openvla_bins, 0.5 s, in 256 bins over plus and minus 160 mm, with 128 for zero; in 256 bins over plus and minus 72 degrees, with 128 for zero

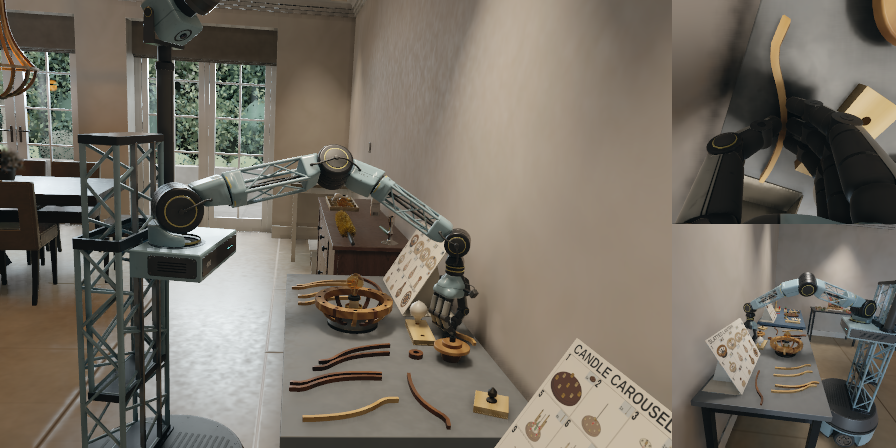R 370 330 1726, -5 98 20, -89 5 -46, 4, tips 0 -15 176, 30 11 178, 0 13 178, -30 10 178. Base. Camera 674, 5 -98 -20

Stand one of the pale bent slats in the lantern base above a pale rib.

129 88 66 129 112 125 0 128 128 128 128 128 128 128 127 128 128 128 128 128 128 128
